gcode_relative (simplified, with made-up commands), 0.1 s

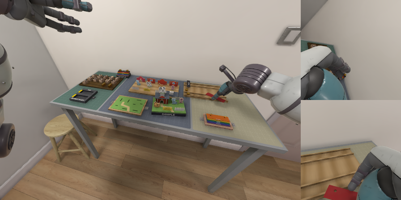R 823 -300 75, 30 30 -91, 72 -70 0, 13, tips 21 34 153, 23 80 155, 9 55 86. L 657 300 446, 76 -62 -21, -54 -77 33, 119, tips 21 14 152, 30 -130 154, 6 -130 154. Base. Camera 250 12 454, 78 11 -62, 14 -99 0

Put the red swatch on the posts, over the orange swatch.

T1 G91 G1 X-18.7 Y2.0 Z-1.0 A0.3 B-0.3 C4.0 S9.0
